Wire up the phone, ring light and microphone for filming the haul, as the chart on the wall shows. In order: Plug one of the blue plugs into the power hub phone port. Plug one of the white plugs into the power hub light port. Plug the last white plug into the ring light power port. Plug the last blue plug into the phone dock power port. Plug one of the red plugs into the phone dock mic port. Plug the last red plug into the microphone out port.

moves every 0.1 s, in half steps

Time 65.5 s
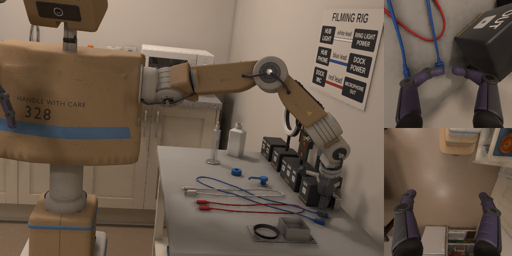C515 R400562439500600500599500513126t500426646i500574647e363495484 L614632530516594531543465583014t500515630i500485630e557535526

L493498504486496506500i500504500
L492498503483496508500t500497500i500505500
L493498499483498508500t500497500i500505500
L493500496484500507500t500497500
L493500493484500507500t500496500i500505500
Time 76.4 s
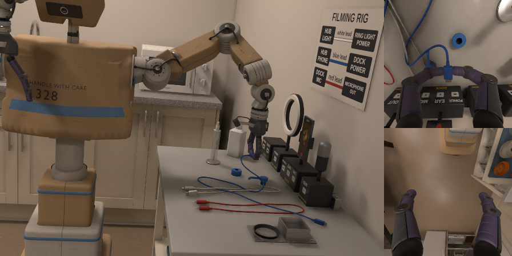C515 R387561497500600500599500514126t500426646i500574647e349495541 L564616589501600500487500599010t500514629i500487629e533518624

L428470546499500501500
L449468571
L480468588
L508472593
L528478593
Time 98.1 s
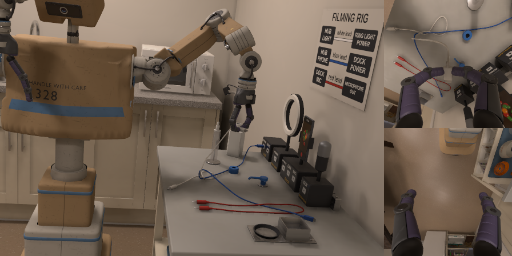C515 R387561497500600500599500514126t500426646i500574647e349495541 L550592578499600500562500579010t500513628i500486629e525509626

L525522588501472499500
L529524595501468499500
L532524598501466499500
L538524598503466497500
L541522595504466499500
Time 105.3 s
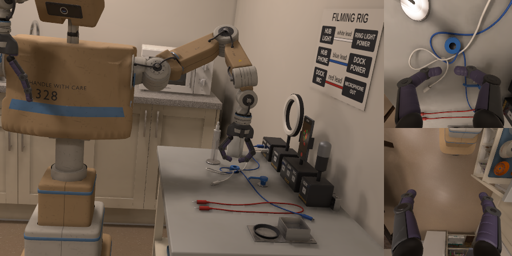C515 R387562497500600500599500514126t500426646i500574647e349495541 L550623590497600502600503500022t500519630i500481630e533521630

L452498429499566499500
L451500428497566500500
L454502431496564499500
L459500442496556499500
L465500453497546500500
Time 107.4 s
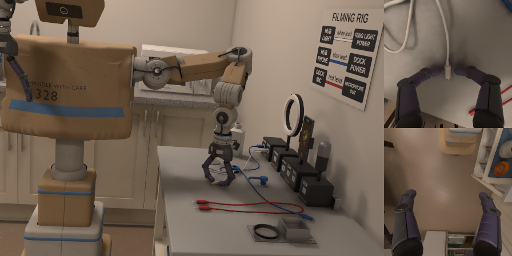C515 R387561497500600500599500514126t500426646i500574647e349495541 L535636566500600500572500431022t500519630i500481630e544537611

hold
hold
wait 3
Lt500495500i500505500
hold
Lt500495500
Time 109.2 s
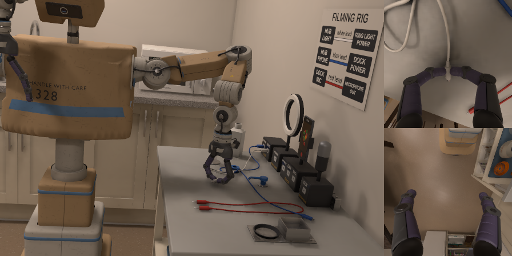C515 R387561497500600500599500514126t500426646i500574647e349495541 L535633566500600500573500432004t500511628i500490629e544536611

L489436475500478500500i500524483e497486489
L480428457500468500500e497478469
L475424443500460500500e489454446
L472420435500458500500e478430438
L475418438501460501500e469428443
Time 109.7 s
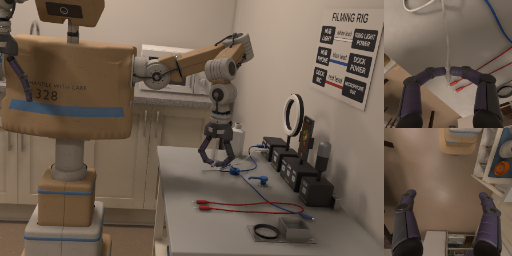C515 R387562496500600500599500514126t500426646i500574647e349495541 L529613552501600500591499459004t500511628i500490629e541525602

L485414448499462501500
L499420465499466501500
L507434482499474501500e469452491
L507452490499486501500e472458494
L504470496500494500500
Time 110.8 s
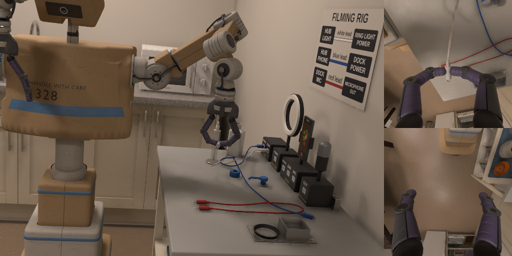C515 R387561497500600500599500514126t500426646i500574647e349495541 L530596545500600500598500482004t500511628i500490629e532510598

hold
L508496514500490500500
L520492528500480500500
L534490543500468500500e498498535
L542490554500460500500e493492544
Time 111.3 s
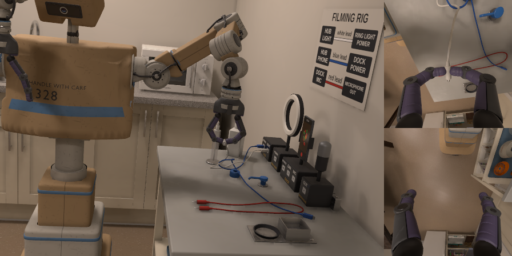C515 R387561497500600500599500514126t500426646i500574647e349495541 L536595551499600500600501500004t500511628i500490629e532510603

L545490562501454499500e487490547
L546492567501450499500e487494547
L546496569501450499500e493504547
L546502572501450499500e497510545
L544506569501452499500
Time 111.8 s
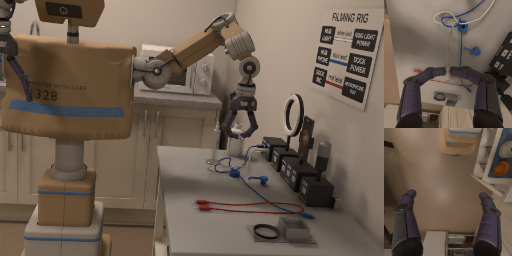C515 R387561497500600500599500514126t500426646i500574647e349495541 L548595567499600500592501540004t500511628i500490629e530511618

L541510572501450499500
L538512572501450499500
L538512572501450499500
L538514572501452499500
L536518571501452499500
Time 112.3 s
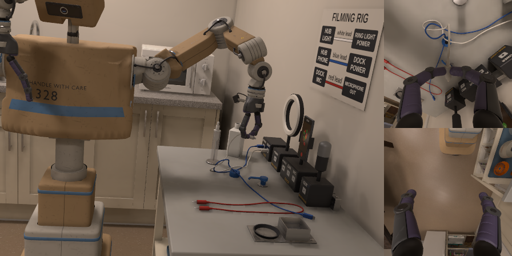C515 R387561497500600500599500514126t500426646i500574647e349495541 L559599586499600499564501577004t500511628i500490629e528514629

L536524571501450499500
L537526568501450499500
L537530568501450499500
L535536564501450499500
L534544560501450499500
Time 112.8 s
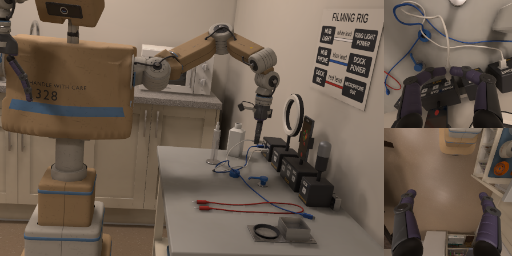C515 R387561497500600500599500514126t500426646i500574647e349495541 L570608605499600499521501598004t500511628i500490629e528520636

L532548552501454499500
L531554548501458499500
L532560547501466499500
L532554538500480497500
L530542530
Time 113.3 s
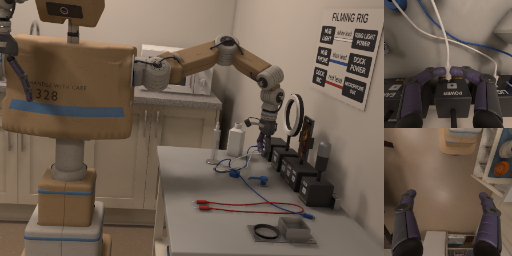C515 R387561497500600500599500514126t500426646i500574647e349495541 L580625618499600500487500599004t500511628i500490629e533530636

L523526517
L513512507
L506502503
hold
hold
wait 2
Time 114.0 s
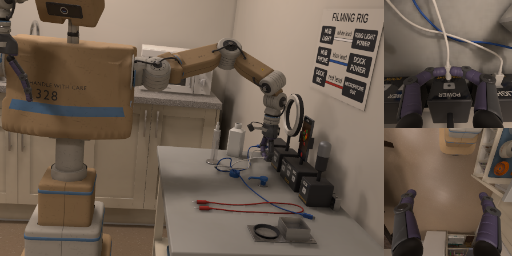C515 R387561497500600500599500514126t500426646i500574647e349495541 L583628619500600500487500599004t500511628i500490629e535533634

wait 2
L503496503
L507496504500502500500
L510496504
L508496503
L506498503
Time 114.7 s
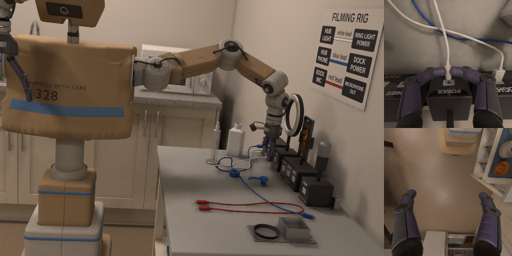C515 R387561497500600500599500514126t500426646i500574647e349495541 L586627620500600500488500599004t500511628i500490629e536533632

L504498501
L506496503
L507496501
L508496503
L510498501
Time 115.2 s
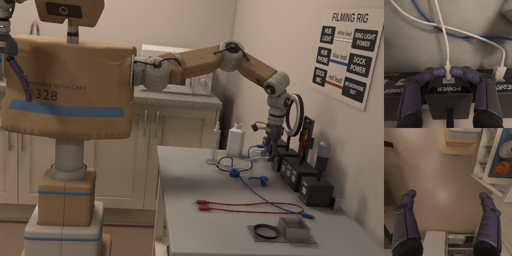C515 R387561497500600500599500514126t500426646i500574647e349495541 L587628620500600500488500599004t500511628i500490629e538534631

L511498503
L513496504
L514496503
L517498503t500486491i500524481
hold
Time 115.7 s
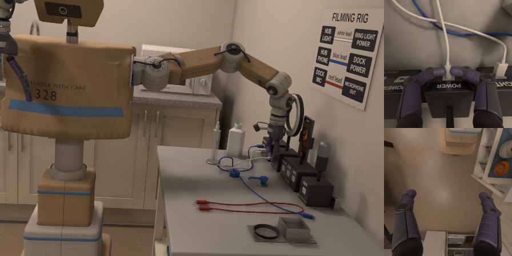C515 R387562497500600500599500514126t500426646i500574647e350496541 L589628620499600500488500599004t500511628i500490629e539535628

Lt500485490i500524483
hold
hold
L504496501
L501496501
L497496500
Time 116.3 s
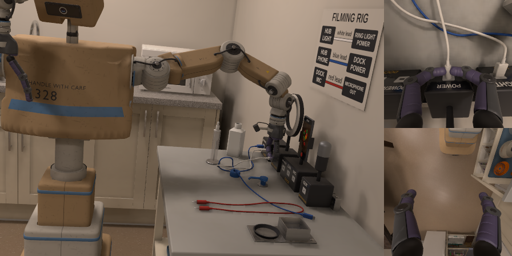C515 R387562497500600500599500514126t500426646i500574647e350496541 L589628620500600500488500599004t500511629i500490630e538535629

L494496500
L494496500500500500500
L494496500
hold
hold
L496496501t500492495i500513492
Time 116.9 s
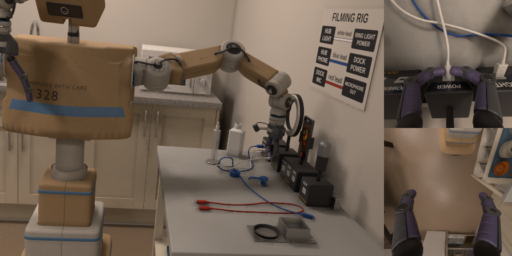C515 R387561497500600500599500514126t500426646i500574647e349495541 L589628620500600500488500599004t500511629i500490630e538534630

L499496501t500500499i500501500
Lt500502500i500498500
L496494501t500504500i500497500
L494480503t500506501i500493500
L493466510t500506500i500493500
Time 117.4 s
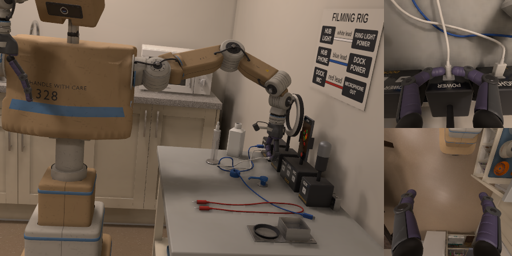C515 R387562497500600500599500514126t500426646i500574647e349495541 L589626620500600500488500599013t500516629i500486630e537533630

L486462537t500503500i500495500
L481466564497500500500t500501500i500498500
L470478580494500500500
L464490586494498500500t500500501
L477494590
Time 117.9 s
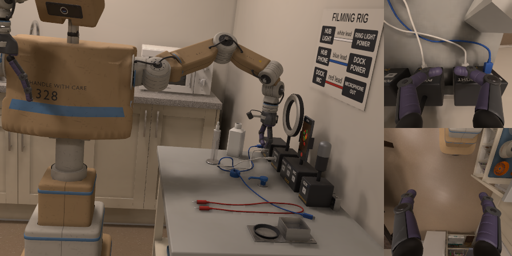C515 R387561497500600500599500514126t500426646i500574647e349495541 L583620637500600497487503599021t500519630i500482630e530528640

L495494592497500500500
L507496581496500499500
L508500568496500499500
L505508548
L504516530
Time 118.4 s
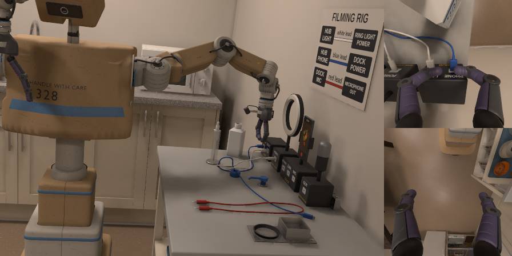C515 R387561497500600500599500514126t500426646i500574647e349496541 L584620656501600494487506599021t500519630i500482630e530533642

L500522514
L497522506
L497518503
L499514501
L497510500
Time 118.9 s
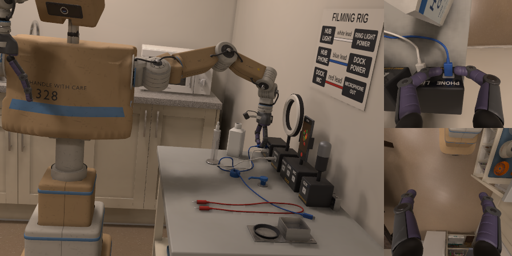C515 R387562497500600500599500514126t500426646i500574647e349496541 L584626658501600494487506599021t500519630i500482630e532537642

L496506501
hold
L499498501
hold
hold
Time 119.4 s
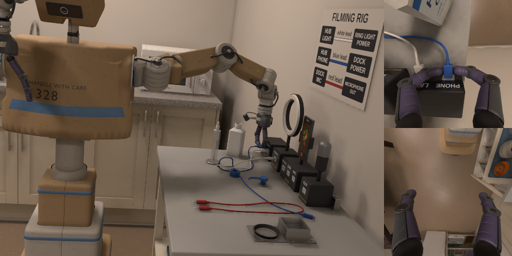C515 R387562497500600500599500514126t500426646i500574647e349496541 L584628658501600494487506599021t500519630i500482630e532538642

hold
L494500500501500496500t500495500i500504501
L493500501503500492500
L494498500503500492500t500495500i500505500
Lt500501500i500501500
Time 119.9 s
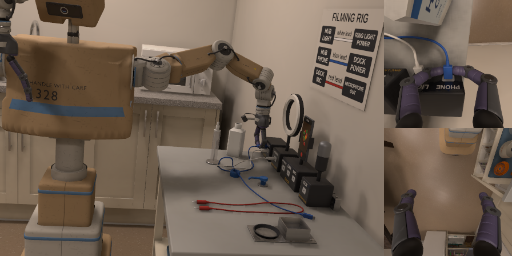C515 R387561497500600500599500514126t500426646i500574647e349496541 L584628658506600496487505599014t500515631i500485631e529536646

Lt500495496i500510494
L497498500499500501500t500488491i500519487
L497496503499500507500t500483489i500525482
L499492501499500510500t500485490i500523484
L501492501t500484490i500524484
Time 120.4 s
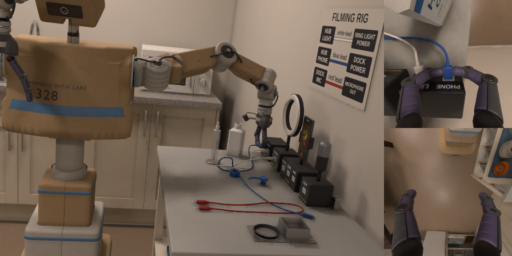C515 R387562497500600500599500514126t500426646i500574647e349496541 L584628658501600495487505599010t500514629i500487629e531537643

L504494501
L506496503
L508496503
hold
hold
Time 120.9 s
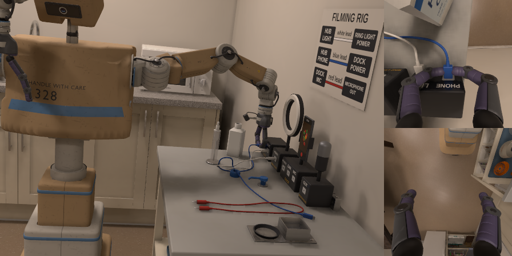C515 R387562497500600500599500514126t500426646i500574647e350496541 L584628658500600495487505599010t500514629i500487629e533538641

hold
L504496501
L499496501
L494496500
L493496499
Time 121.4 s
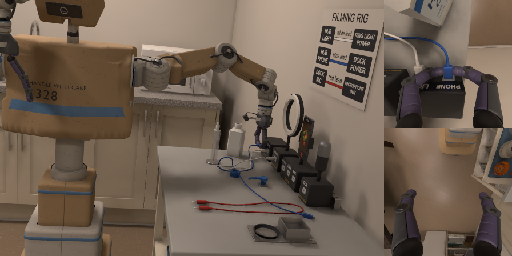C515 R387562497500600500599500514126t500426646i500574647e350496541 L584628658501600495487505599010t500514629i500487629e532538642

L493494501
hold
L494494500
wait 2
Lt500492495i500513493
L496496501t500501500i500501500
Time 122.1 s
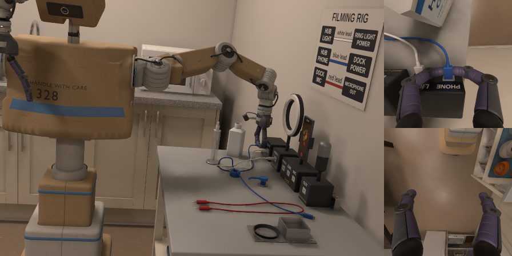C515 R387561497500600500599500514126t500426646i500574647e349496541 L584628658501600495487505599011t500514629i500487630e531537643

L497496503t500502500i500499500
L496494504t500503500i500497500
L494480500
L493466490
L493462459500506500500i500499500
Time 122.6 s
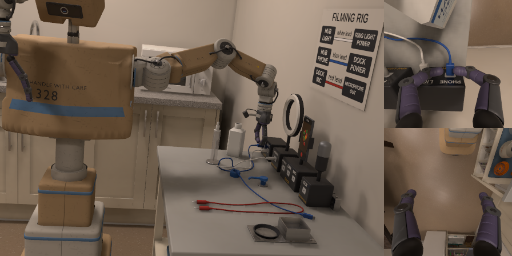C515 R387561497500600500599500514126t500426646i500574647e349496541 L583623656501600496488505599017t500518629i500484630e530534643

L493464425500512500500i500499500
L493470400501514501500i500498500
L495476387501516501500t500501501
L496482383500518500500
L496488383499516501500
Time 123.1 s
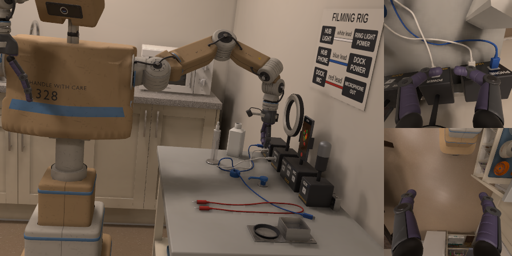C515 R387562497500600500599500514126t500426646i500574647e349496541 L583617627500600497502503600020t500519630i500482630e530526638

L496490383499516501500
L496492380500518500500
L496494383500518500500
L495496381500516500500
L496500383500516500500
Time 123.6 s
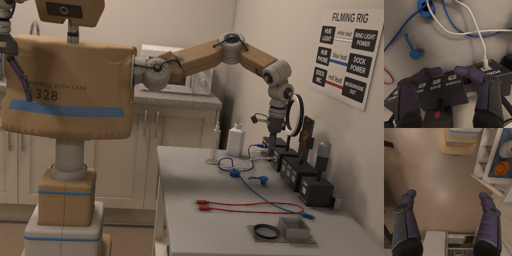C515 R387562497500600500599500514126t500426646i500574647e349495541 L582616594499600499518501598020t500519630i500482630e537527624

L496500383499518499500
L496504385499516499500e526520418
L495506392500514500500e519518414
L495510398500514500500e512516410
L496512402499514499500
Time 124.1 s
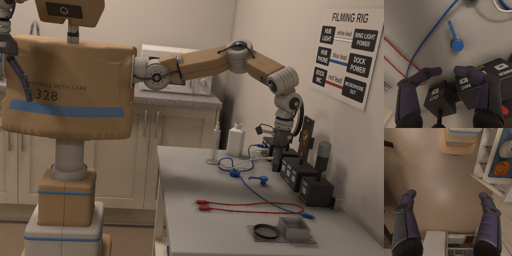C515 R387562497500600500599500514126t500426646i500574647e349495541 L582619564499600500532500595020t500519630i500482630e543531602

L498514404499514499500e493500402
L498518407499514499500e485498397
L496520414499514499500
L495516429499512499500
L495510452
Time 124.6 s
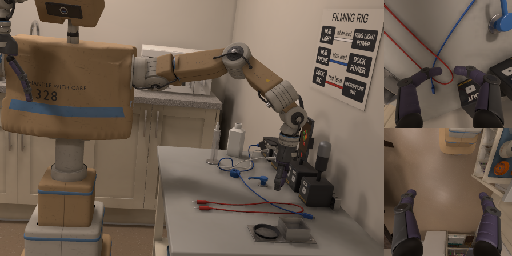C515 R387562496500600500599500514126t500426646i500574647e349495541 L581624542500600501542499591020t500519630i500482630e540533578

L497502477
hold
hold
hold
B501500500
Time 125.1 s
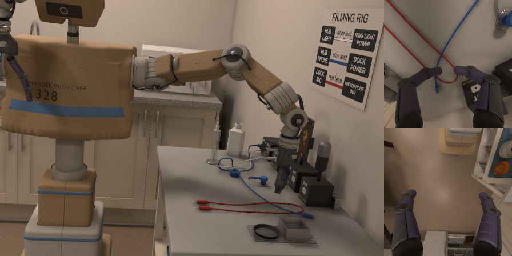C515 R387561497500600500599500514126t500426646i500574647e349495541 L581625540500600500542500591020t500519630i500482630e539534575

B507502500
B517504500
B526507500
B532508500
B535509499
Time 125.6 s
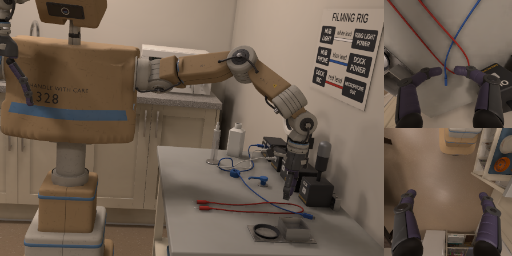C515 R392562484500600500599500514126t500426646i500574647e354496531 L586625528500600500542500591020t500519630i500482630e543534565

B532508499
B527507500
B518504500
hold
hold
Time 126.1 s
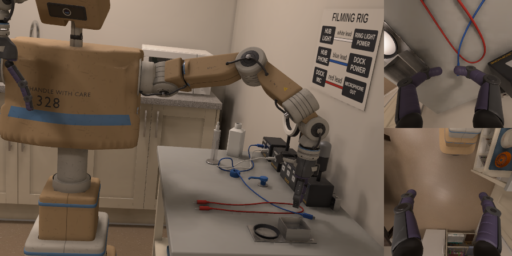C515 R395561475500600500599500513126t500426646i500574647e357495520 L590625518500600500542500591020t500519630i500482630e548533555

hold
hold
hold
hold
hold
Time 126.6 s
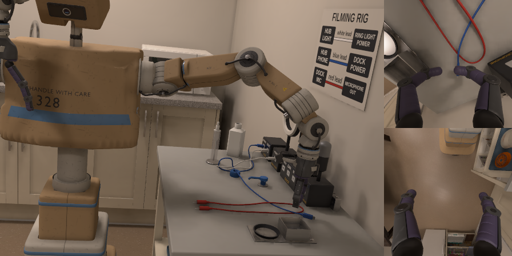C515 R395562475500600500599500513126t500426646i500574647e357495520 L590625519500600500542500591020t500519630i500482630e547534554

hold
L508490506
L521486507
L532490510
L537496511
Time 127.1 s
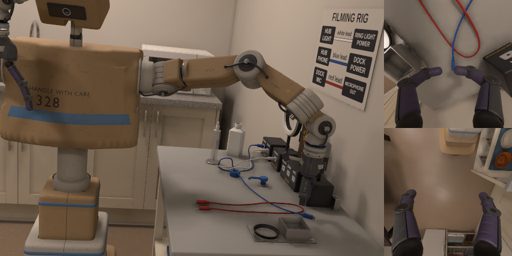C515 R395561476500600500599500513126t500426646i500574647e357495520 L594623520500600500542500591020t500519630i500482630e547536552

L528500511
L517502509499500499500
hold
hold
hold
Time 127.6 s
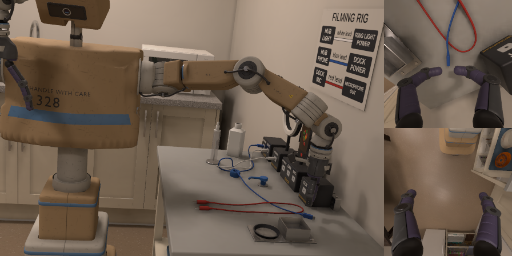C515 R395561476500600500599500513126t500426646i500574647e357495520 L599624521500600500542500591020t500519630i500482630e547539550

L497496503
hold
hold
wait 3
L494496503
hold
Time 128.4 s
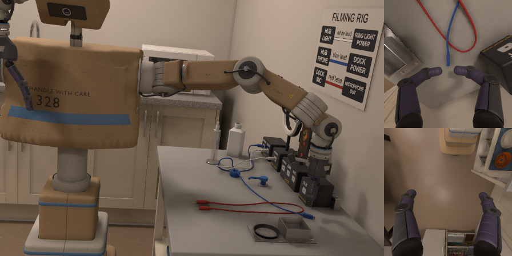C515 R395561476500600500599500513126t500426646i500574647e357495520 L599624521500600500542500591020t500519630i500482630e547539550

L496496501
hold
hold
L494504503501500499500t500499499
L492516503506502497500t500497499i500504499
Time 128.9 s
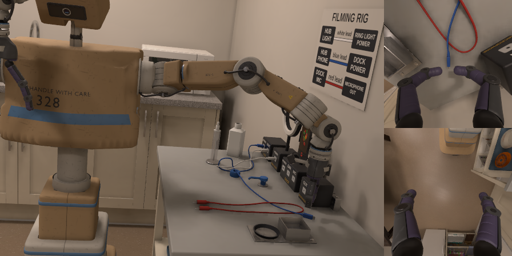C515 R395561476500600500599500513126t500426646i500574647e357495520 L599626521501600501543499590020t500518630i500482630e547540549

L492524503507502496500t500499500i500500501
L492530503509502494500t500497499i500505498
L494526503507502496500t500501500i500500501
L494522503t500497499i500505498
L494514503t500501501i500499501
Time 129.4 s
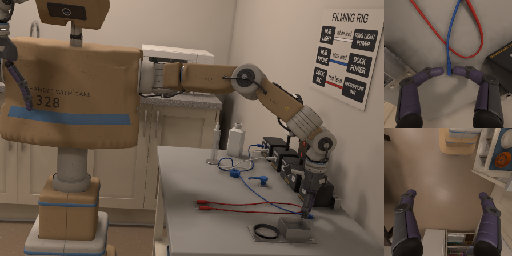C515 R395561476500600500599500513126t500426646i500574647e357495520 L598634521503600507544492590013t500516629i500486629e546544546

L496506501e497506494
L494498497494500503500e501494504
L492490491489500506500
L492486491484500507500
L492486491480500508500
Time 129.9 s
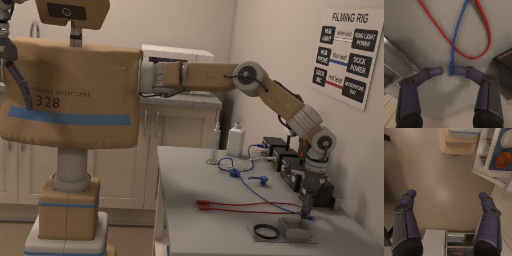C515 R395561476500600500599500513126t500426646i500574647e357495520 L597633518499600498544502590016t500517630i500484630e547542549

L492490494482500507500
L492494494486500506500
L492498494491500506500
L492500494
L493500496
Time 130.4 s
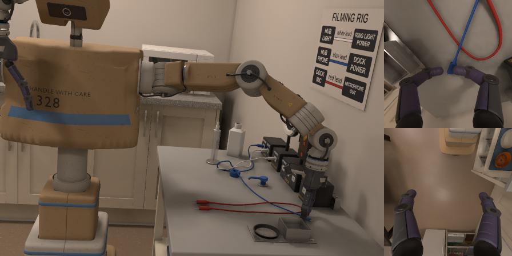C515 R395561476500600500599500513126t500426646i500574647e357495520 L596633516494599489544512589016t500517630i500484630e549542553

L494498497
hold
hold
hold
L494498506499510499500t500495500i500505500
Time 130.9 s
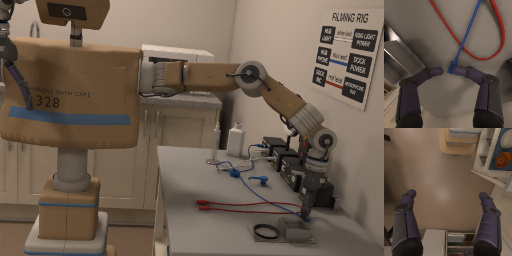C515 R395561476500600500599500513126t500426646i500574647e357495520 L596633516494599489544512589016t500517630i500484630e549543553

L493498507497522500500
L493498507497526503500t500495500
L496496507499526501500t500497500i500505500
L496496507497528500500t500497500i500505500
L497496506497526500500t500497500i500505500
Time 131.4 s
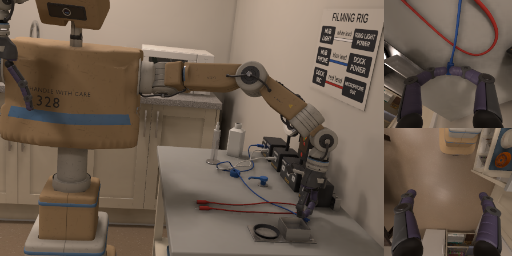C515 R395561476500600500599500513126t500426646i500574647e357495520 L595634517491599489565514575001t500510630i500492630e549543553

L499498507500520500500t500497500i500505500
L499496504501516499500t500497500
L500498506509510492500t500496500
L503498508514502486500t500495497i500510494
L500496508510500490500t500489492i500519486
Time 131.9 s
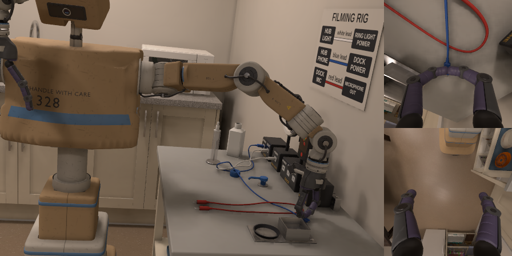C515 R395561476500600500599500513126t500426646i500574647e357495520 L596634518496600496572505569000t500506630i500495631e548542550

Lt500484487i500526478
L497496503500500497500i500525479
Lt500485489i500524480
hold
hold
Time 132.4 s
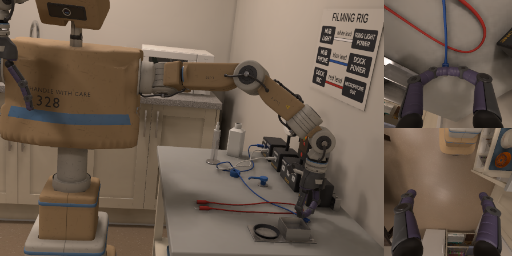C515 R395561476500600500599500513126t500426646i500574647e357495520 L596634518497600497572504569000t500506629i500496630e548541550

hold
L499496504t500486489i500523481
L501496507t500492493i500516487
L504496510t500503498i500500496
L506496511t500512501i500488500
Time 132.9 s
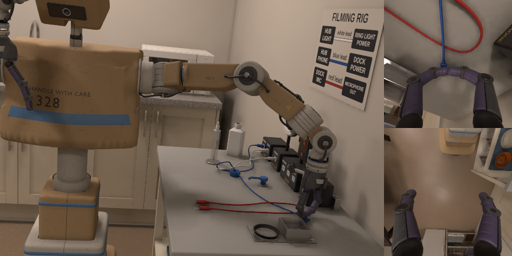C515 R395561476500600500599500513126t500426646i500574647e357495520 L597634519497600497572504569000t500507628i500496629e548542550

Lt500512502i500486502
L497496506t500508502i500489503
Lt500502501
Li500499501
Lt500499500
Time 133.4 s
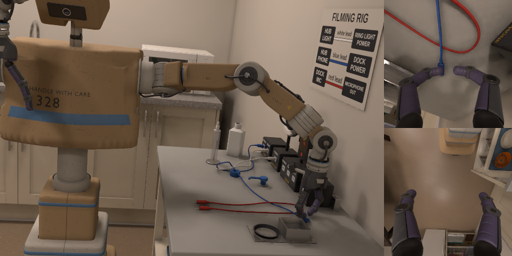C515 R395561476500600500599500513126t500426646i500574647e357495520 L598634520497600497572504569017t500518630i500483630e548542551

Lt500499500i500501500
Lt500499500i500502500
Lt500499500
hold
Lt500499500i500502500
hold
